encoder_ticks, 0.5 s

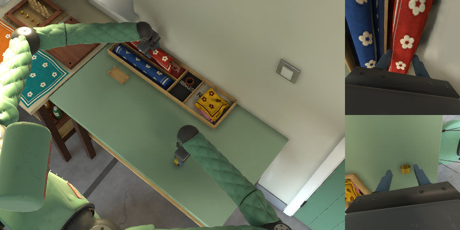R joints 76 49 -100 123 71 -78 -14, 599 -161 102, -1 0 -100, -100 0 1, 58. L joints 71 43 -88 78 69 -62 -54, 951 326 57, 28 -2 -96, 96 -5 28, 56. Torso joints 735. Base. Camera 16 -562 1809, 36 30 -88, 64 -77 0
2916,2606,916,3443,2859,1158,1894,58,2860,2536,1042,2930,2834,1340,1433,56,735,0,0,2048

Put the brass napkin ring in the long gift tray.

2916,2606,916,3443,2859,1158,1894,58,2878,2556,1054,2968,2840,1308,1443,70,735,0,0,2048
